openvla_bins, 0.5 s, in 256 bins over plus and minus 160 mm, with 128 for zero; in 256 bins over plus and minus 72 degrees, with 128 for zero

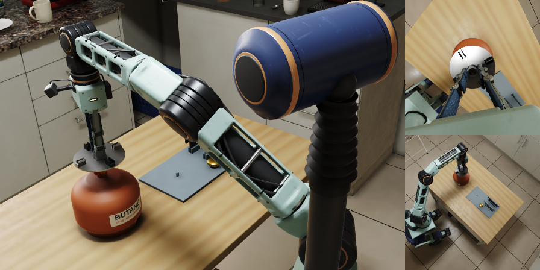R -255 32 1274, 4 86 51, -42 -44 79, 28. Base. Camera 894, -4 -86 -51

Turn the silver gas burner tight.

128 128 128 132 202 171 73 128 128 128
